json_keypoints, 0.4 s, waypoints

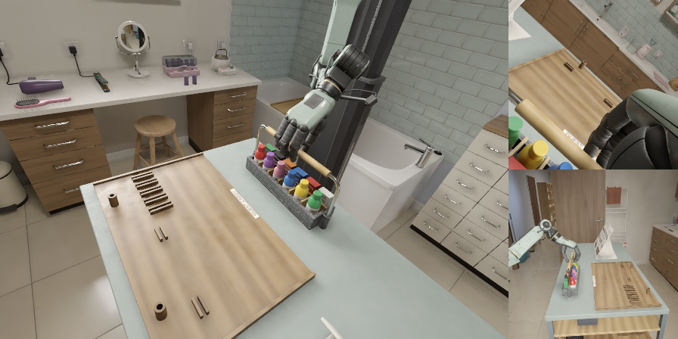R 462 220 156, 6 -6 -100, 100 0 6, 29, tips 19 31 148, 28 79 150, 5 79 150, -16 79 146. Base. Camera 966 550 527, -57 -55 -61, -75 65 12
{"arm": {"points": [454.6, 226.9, 275.7, 437.7, 220.1, 154.6, 486.4, 220.0, 157.7], "thumb": [19.2, 31.1, 148.2], "index": [27.5, 79.0, 150.1], "middle": [5.3, 79.0, 149.6], "ring": [-16.3, 79.4, 145.6]}, "base": [0.0, 0.0, 0.000]}

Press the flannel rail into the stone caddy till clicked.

{"arm": {"points": [459.6, 218.7, 286.3, 437.9, 218.7, 165.9, 485.3, 216.8, 166.7], "thumb": [19.2, 32.2, 148.2], "index": [27.5, 79.1, 150.1], "middle": [5.3, 79.1, 149.6], "ring": [-16.3, 79.6, 145.6]}}
